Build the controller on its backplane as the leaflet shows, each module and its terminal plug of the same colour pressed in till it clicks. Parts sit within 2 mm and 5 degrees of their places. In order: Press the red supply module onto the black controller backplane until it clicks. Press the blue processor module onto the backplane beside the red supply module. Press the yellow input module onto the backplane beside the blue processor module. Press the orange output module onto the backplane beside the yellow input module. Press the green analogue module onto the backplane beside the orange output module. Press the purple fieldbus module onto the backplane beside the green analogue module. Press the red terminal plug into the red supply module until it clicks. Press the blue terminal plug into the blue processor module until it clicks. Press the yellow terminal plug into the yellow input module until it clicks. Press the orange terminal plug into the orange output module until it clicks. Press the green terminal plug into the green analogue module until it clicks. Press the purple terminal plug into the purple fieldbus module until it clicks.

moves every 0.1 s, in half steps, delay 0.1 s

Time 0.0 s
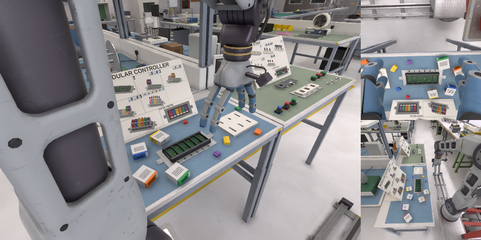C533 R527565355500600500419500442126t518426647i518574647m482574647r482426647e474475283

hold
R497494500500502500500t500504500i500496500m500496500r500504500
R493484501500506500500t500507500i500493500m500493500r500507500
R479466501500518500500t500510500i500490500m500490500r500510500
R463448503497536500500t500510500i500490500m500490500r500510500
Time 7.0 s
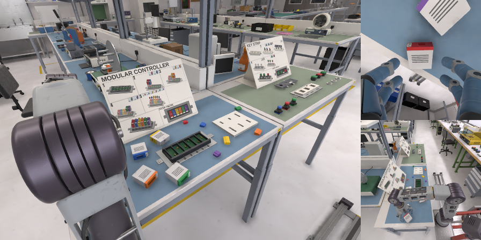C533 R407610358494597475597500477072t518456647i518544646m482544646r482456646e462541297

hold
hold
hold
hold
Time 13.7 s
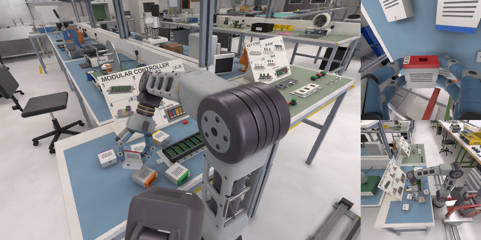C533 R459609367467583456582549531052t518467646i518534646m482534646r482467646e530540318

B500427500
B500430500
B500433500
B500438500
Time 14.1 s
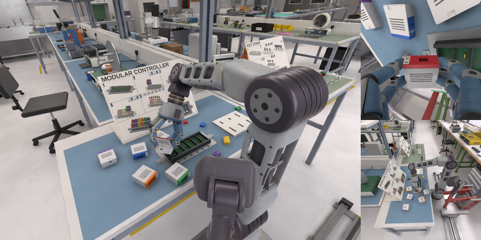C533 R483609384467583455582549531052t518467646i518534646m482534646r482467646e553540335

B500444500
B500450500
B500457501
B500465501
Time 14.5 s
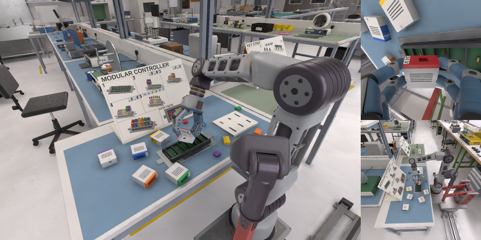C533 R501609397467583455582549531052t518467646i518534646m482534646r482467646e571540347

B500473500
B500481500
B500490500
hold
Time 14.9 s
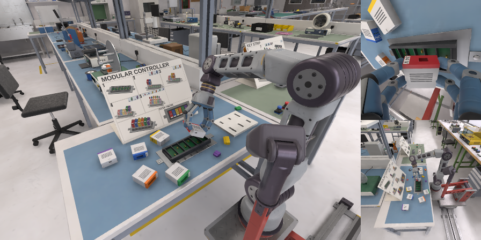C533 R510609403467583455581549531052t518467646i518534646m482534646r482467646e578540352

hold
R499492499501496504500
R496482496501488510500
R489474492501478521500
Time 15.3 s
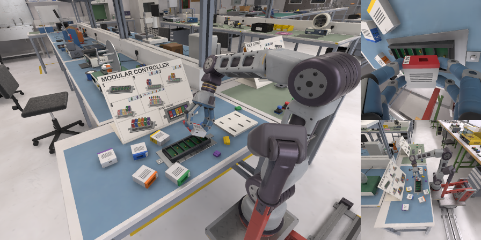C533 R509608403467583455580550533052t518467646i518534646m482534646r482467646e578540351

R483470489503466534500
R476474482507454549500
R470482479511448562500
R466492475517446571500
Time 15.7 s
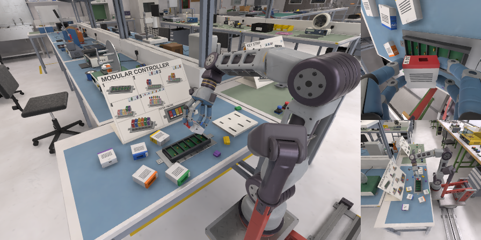C533 R505602399458574448552567553052t518467646i518534646m482534646r482467646e577540352

R466498475523448576500
R466502472527454581500
R466502472530460581500
R465502470535466581500
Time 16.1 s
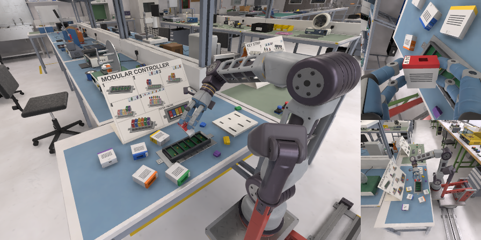C533 R498601393442555440491568572052t518467646i518534646m482534646r482467646e577540352

R463506472540472579500
R466512472542478574500
R469520475541486566500
R476528479534492554500
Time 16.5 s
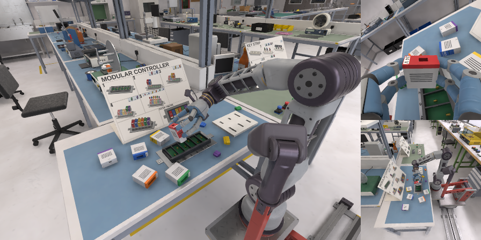C533 R489603387427534441446524581052t518467646i518534646m482534646r482467646e578540351

R482532484528496540500
R490528490518498524500
R494520494510498513500
hold
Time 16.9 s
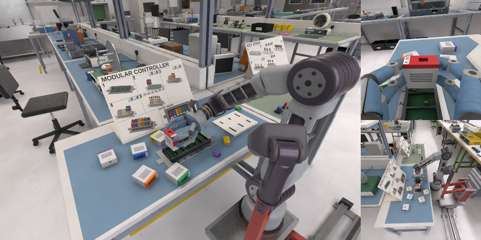C533 R487608385422527443442502581052t518467646i518534646m482534646r482467646e576540354

R500504500501500501500
R500500500
hold
hold
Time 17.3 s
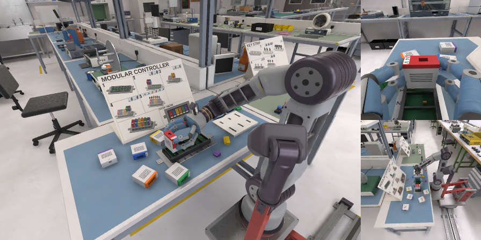C533 R486609384422526444442500581052t518467646i518534646m482534646r482467646e576540354

R500506497
R499512493
R499514493
R499512496
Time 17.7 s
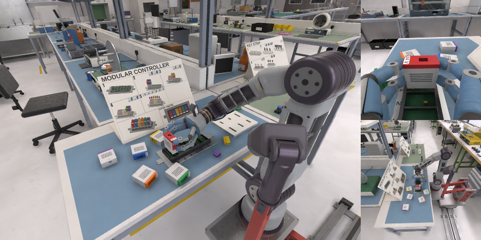C533 R486611383422526444442500581052t518467646i518534646m482534646r482467646e576540354

R499514499
R499516499
R500516500
R500520500501502499500
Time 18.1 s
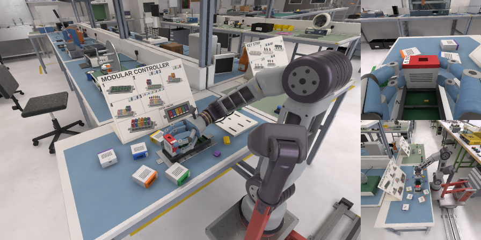C533 R486614383422526444442500581052t519467646i518534646m482534646r482466646e575540356

R500520500
R499520501
R497518500
hold
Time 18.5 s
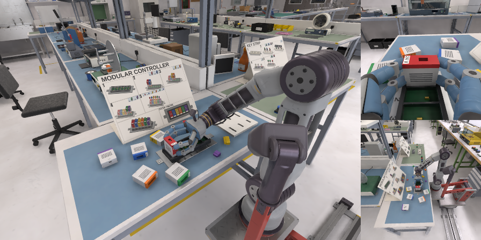C533 R486615383421526444442499581052t519467646i518534646m482534646r482466646e574540357

R497504500
R497498500
R497496500
hold
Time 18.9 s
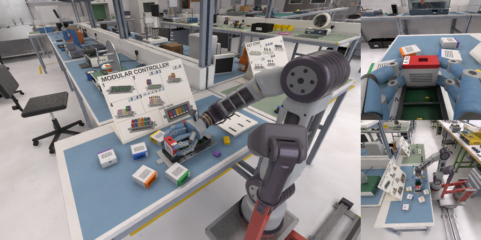C533 R486615383421527444442499581052t518467646i518534646m482534646r482466646e575540356

hold
R499500501t500519495i500472492m500472492r500528492
Rt500507499i500490499m500490499r500510499
R499502501t500499500i500500501m500500501r500500501
Ri500501500m500501500r500499500
hold
Rt500500499i500501500m500501500
Rt500498500i500503500m500503500r500499500
Rt500494500i500507500m500507500r500494500
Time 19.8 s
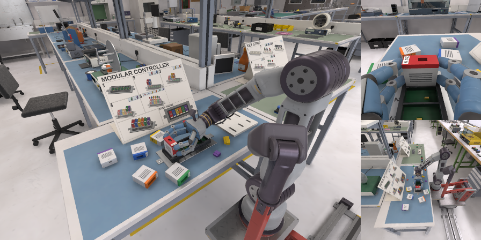C533 R486615383421527444442499582057t518464646i518536646m482536646r482463647e575540356

Rt500491501i500508500m500508500r500491500
Rt500494500i500506500m500506500r500493500
Rr500497500
R500494500i500501500
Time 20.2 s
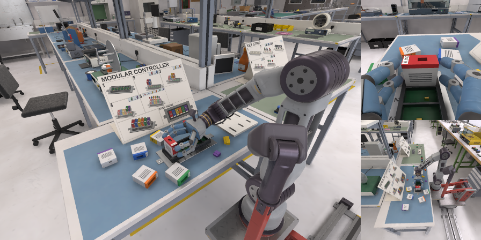C533 R486615383421527444442500582072t518456646i518544647m482543647r482456647e575540357

R500484500
R500464500
R499442501503500500500
R489422500518498499500
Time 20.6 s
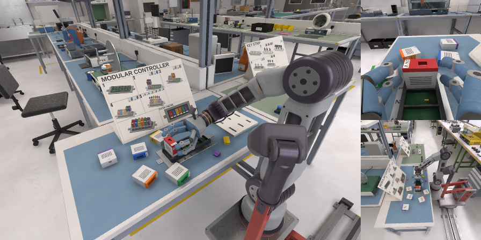C533 R486610383421527444442499582072t518456646i518544647m482544646r482456647e577540352

R476412499540496494500
R460424497564490490500
R451450499581484487500
R445474499586478484500
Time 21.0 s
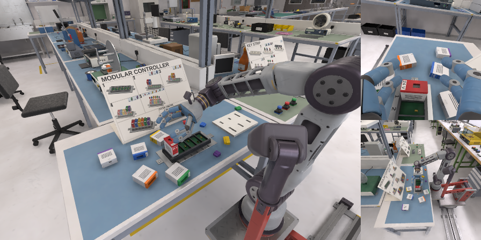C533 R480596383426548453437476574072t518456646i518544647m482544646r482456647e586542344

R443486497585472480500
R443494497579468475500
R446496497572466473500
R448504499569462470500
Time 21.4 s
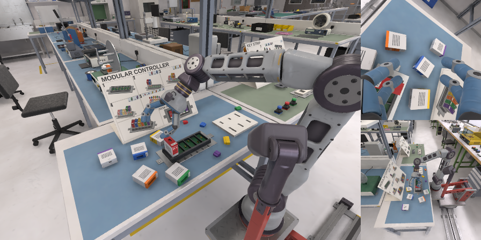C533 R470594383443579477420453537072t518456646i518544647m482544646r482456647e585541352

R446516497568458463500
R443534497565454458500
R443550497558452453500
R451562499548456455500
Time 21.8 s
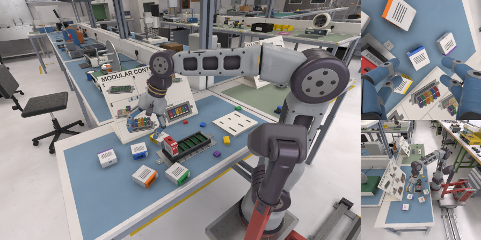C533 R459598384469595505405469489072t518456646i518544647m482544646r482456647e567540359

R460568497535466462500
R475558497524476473500
R486540500513486484500
R496520501
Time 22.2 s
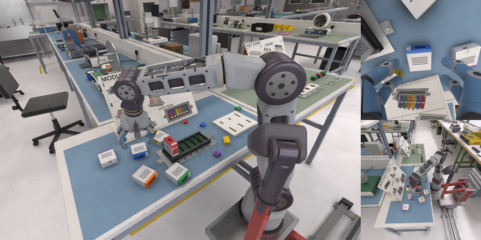C533 R453611384489597523407498464072t518456646i518544647m482544646r482456647e552542360

hold
R500502500500500500500
hold
hold
R500504500
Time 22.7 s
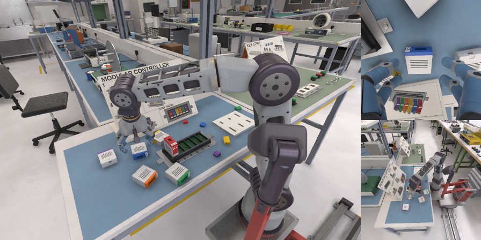C533 R452613384490597524407500463072t518456646i518544647m482544646r482456647e551543360

R501512501
R504524504
R506534506
R504538504
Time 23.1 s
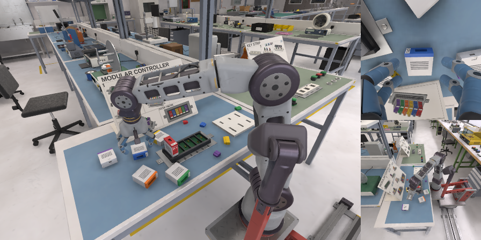C533 R453617385490597523407500463072t518456646i518544647m482544646r482456647e551543360

R501536501
R500526500
R500518500
hold
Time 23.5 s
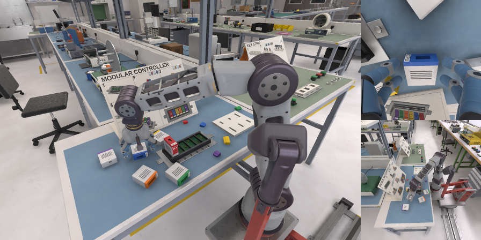C533 R453622385490597524407500463072t518456646i518544647m482544646r482456647e550543360

R500504500
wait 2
Rt500501500m500499500
Rt500504500i500496500m500496500r500504500
Rt500508500i500493500m500493500r500507500
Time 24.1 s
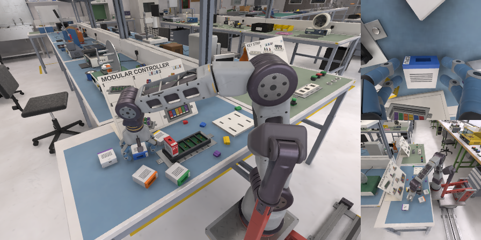C533 R453623385490597523407500463071t518457646i518544647m482543646r482456647e550543360

Rt500510500i500490500m500490500r500510500
Rt500501500i500498500m500498500r500502500
Rt500511498i500484497m500484497r500516497
Rt500523494i500466490m500466490r500533490
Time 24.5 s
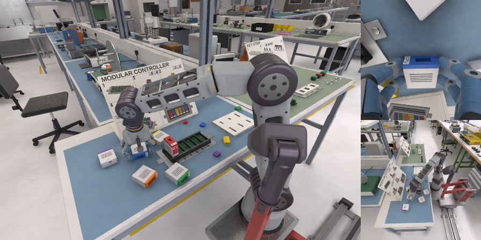C533 R453623385490597523407500463056t518464646i518536646m482536646r482464646e550543360

Rt500535488i500452479m500451479r500548479
Rt500535487i500452478m500452478r500548478
R500492500t500534487i500454479m500454479r500547479
R501482501499502501500t500532489i500456481m500456481r500545481
R510462501493508510500t500531489i500457482m500457482r500543482
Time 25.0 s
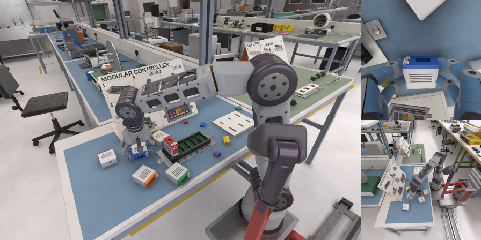C533 R453622385490597523407500463051t518466646i518533646m482533646r482466646e551543360

R523440503484516521500t500530490i500458483m500458483r500542483
R541414507470530533500t500529491i500459484m500459484r500541484
R557400508456542544500i500460484
R568394511443550548500t500528491i500460485m500460485
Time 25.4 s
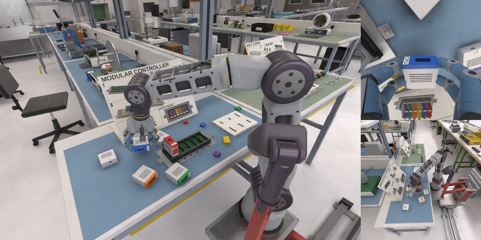C533 R458609385476597511404479479051t518466646i518533646m482533646r482466646e568540359

R572398510436552547500
R571412511431548541500
R569428510426544537500
R565448511424538531500
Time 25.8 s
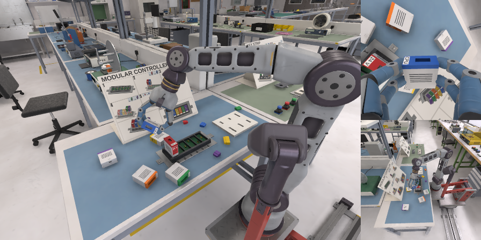C533 R474588387443580478420452535051t518466646i518533646m482533646r482466646e587541349

R564464510419534527500
R565490508414528521500
R568518508408524518500
R559558508417516516500
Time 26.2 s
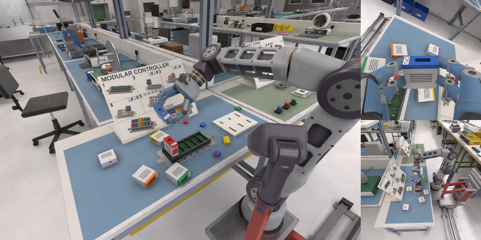C533 R485583388427553456436470571051t518466646i518534646m482533646r482466646e586542340

R547594507431510510500
R530606501456504504500
R514598500479500501500
R504574499
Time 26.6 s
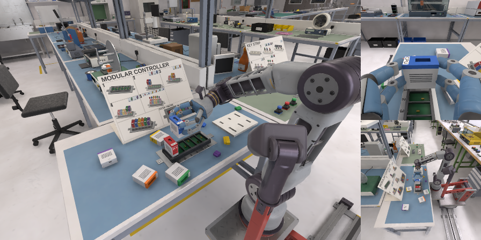C533 R494602388421526445443500582051t518466646i518534646m482533646r482466646e578540349

R500550500
R501524499
R500510500
R500502500
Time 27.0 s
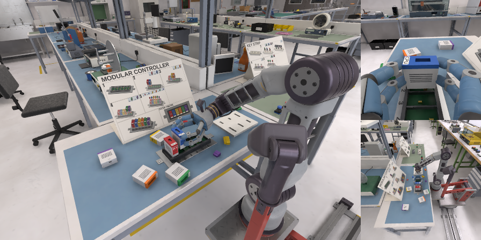C533 R494609389421526444442500582051t518466646i518534646m482533646r482466646e576540353

hold
hold
R497504497
R493510496
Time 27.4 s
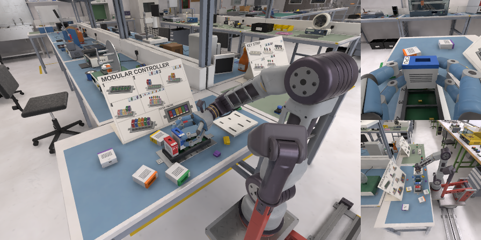C533 R493609388421526444442500581051t518466646i518534646m482533646r482466646e576540353

R492514494499498499500
R494514497
R497514500500500500500
R500514500
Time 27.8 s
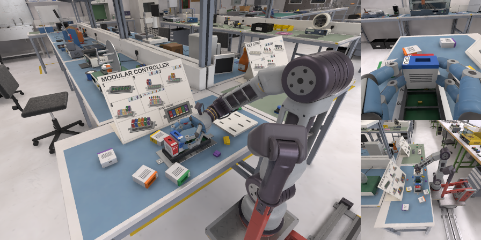C533 R492612388422526443441501581051t518466646i518534646m482533646r482466646e575540356

R500516500
R500516500
R500518500
R500518500
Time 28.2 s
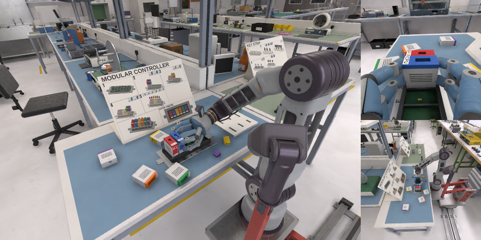C533 R492614388422526444442500581051t519466646i518534646m482533646r482466646e574540357

R499518499
R499514499
R499508499
R499500499
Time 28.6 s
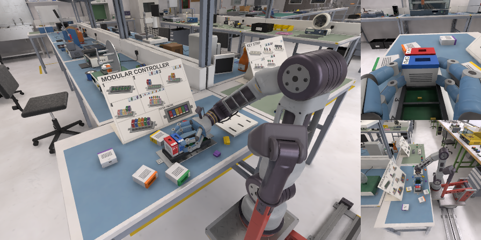C533 R492615388422526444442500581051t519466646i518533646m482533646r482466646e574540358

R499496499
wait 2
R500500500t500520495i500471491m500470491r500529491
Rt500506499i500491499m500491499r500509499
R500502500t500499500i500500501m500500501r500500501
Ri500501500m500501500r500499500
hold
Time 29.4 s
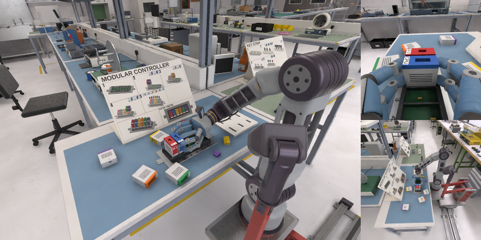C533 R492615388422526444442500581056t518464646i518536647m482536647r482464647e574540358

Rt500499500i500500499m500500499r500500499
Rt500497500i500502500m500502500r500498500
Rt500493500i500507500m500507500r500493500
Rt500492500i500509500m500509500r500491500
Rt500495500i500506500m500506500r500494500
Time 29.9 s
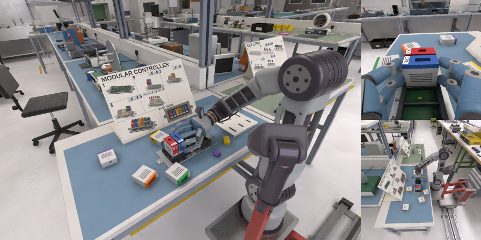C533 R492615388422526444442501581067t518458646i518541646m482541646r482459646e574540358

hold
R500494500
R500484500
R497468500497498494500
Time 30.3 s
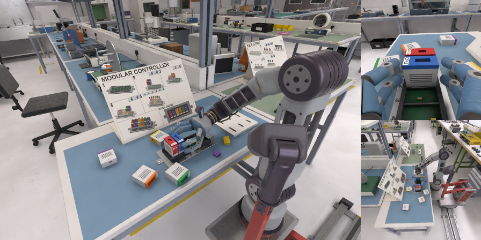C533 R492614388422526444442501581072t518456646i518544646m482544646r482456646e575540357

R493454501490494484500
R487454504483488466500
R482468507476484445500
R476482510476484428500
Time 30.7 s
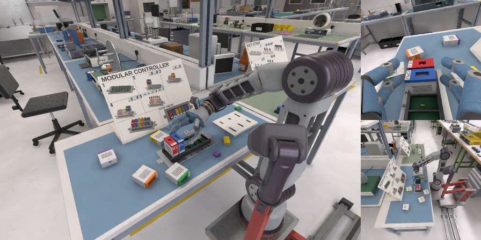C533 R490606388437540433439529574072t518456646i518544646m482544646r482456646e574540357

R473492516480488415500
R472496520489496409500
R470498524499506408500
R467496527510516411500
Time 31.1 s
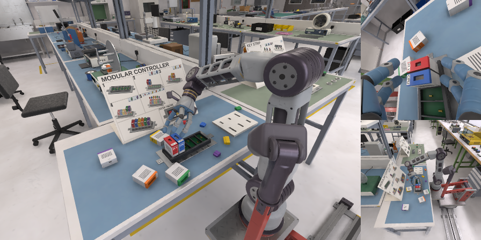C533 R486605392468563429463561570072t518456646i518544646m482544646r482456646e565541368

R465496530520524412500
R462498533531534418500
R456500535541542425500
R453504535548548435500
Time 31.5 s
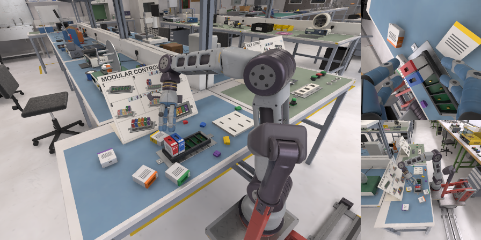C533 R479605399499586449516551585072t518456646i518544646m482544646r482456646e553543374

R452512534552552448500
R456520530551550463500
R463528523545544475500
R473530516533532484500
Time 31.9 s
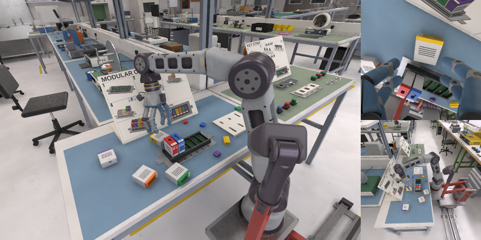C533 R470609406513597479555510583072t518456646i518544646m482544646r482456646e544546374

R483524508521520493500
R492514506511510497500
R497506500
R500502500
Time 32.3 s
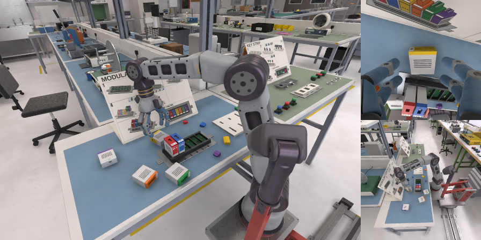C533 R468613408515598488563500578072t518456646i518544646m482544646r482456646e542546374

hold
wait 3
R501500501500502500500
hold
hold
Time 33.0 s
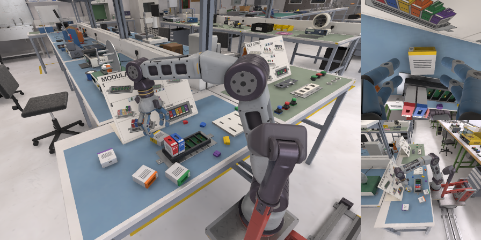C533 R468613408515598488564500577072t518456646i518544646m482544646r482456646e542546374

R500502500
R501508501
R501516501501498501500
R501528501
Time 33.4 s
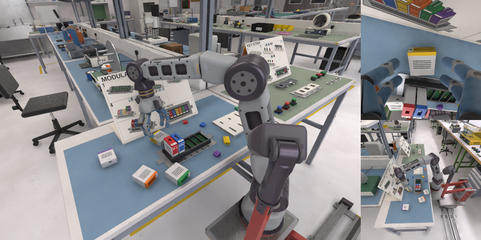C533 R468614408515598488563500577072t518456646i518544646m482544646r482456646e542546374

R501536501
R501538501
R501532501
R500522500
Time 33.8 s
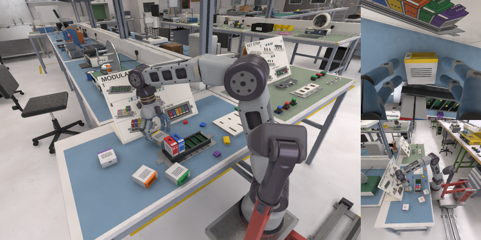C533 R469621408515598488563500578072t518456646i518544646m482544646r482456646e542546374

R500514500
hold
hold
hold
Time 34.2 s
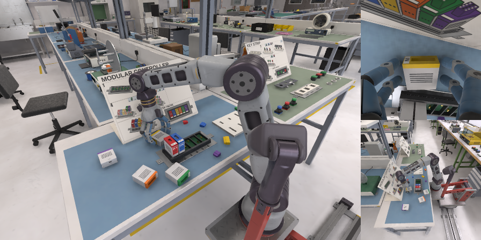C533 R469623408515598488563500578072t518456646i518544646m482544646r482456646e542546374

Rt500504500i500496500m500496500r500504500
Rt500508500i500493500m500493500r500507500
Rt500510500i500490500m500490500r500510500
Rt500504500i500495500m500494500r500506500
Rt500514498i500478496m500478496r500522496
Rt500526492i500462487m500462487r500537487
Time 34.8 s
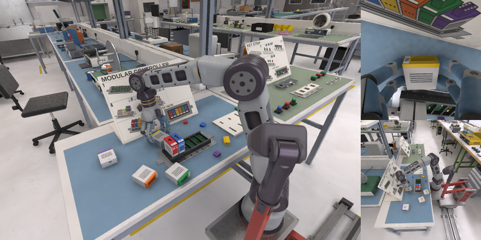C533 R469623408515598489563500578056t518464646i518536646m482536646r482464646e542546374

Rt500535487i500451478m500452478r500548478
Ri500453479m500453479r500548478
R500494500t500533488i500454480m500455480r500546480
R500484500t500531489i500456481m500456481r500544481
